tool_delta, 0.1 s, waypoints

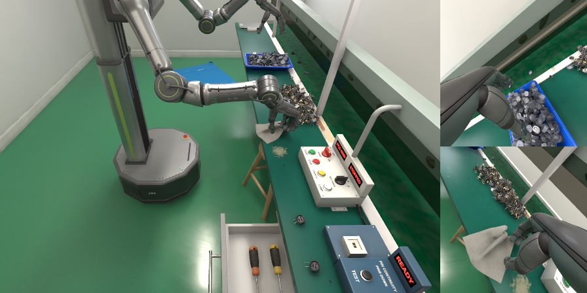R 253 615 828, 0 100 0, 84 0 54, 39, tips 18 27 148, 25 84 150, 5 85 149, -15 85 145, -33 88 130. L 305 436 1540, 0 100 0, -100 0 -2, 114, tips 18 13 147, 25 -124 148, 5 -124 149, -15 -125 145, -33 -123 122. Camera 1411, 1 66 75, 100 -1 0

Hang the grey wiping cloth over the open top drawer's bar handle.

R502500529500499500501t500500500i500499500m500500500r500500500l500500500 L500500500500500500500
